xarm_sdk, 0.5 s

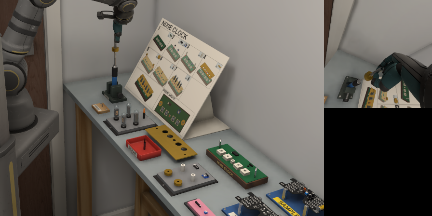R 470 -186 1015, 0 6 -100, 94 34 2, 0, tips 14 29 90, 16 46 92, 6 37 56. Camera -1170 -741 1659, 87 20 -46, 25 -97 6
arm.set_servo_cartesian([469.5, -186.1, 1015.5, 178.7, -3.0, 110.1])
arm.set_gripper_position(0)
arm.move_thumb(14.4, 29.4, 90.2)
arm.move_index(15.5, 46.0, 91.7)
arm.move_middle(5.8, 36.7, 55.9)

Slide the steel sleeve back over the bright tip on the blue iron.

arm.set_servo_cartesian([472.5, -185.4, 1007.9, 184.5, -3.6, 109.7])
arm.move_thumb(16.3, 32.4, 89.2)
arm.move_index(16.5, 43.1, 89.8)
arm.move_middle(5.7, 36.7, 56.6)
